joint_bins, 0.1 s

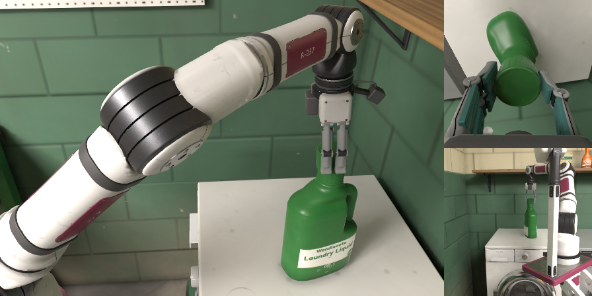R joints 61 42 67 69 -43 85 -126, 822 -274 1156, 10 -8 -99, 81 58 3, 56. Torso joints 389. Camera 214 -530 1574, 63 56 -54, 66 -75 0

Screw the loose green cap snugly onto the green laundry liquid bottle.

127 130 127 127 128 129 127 99 128
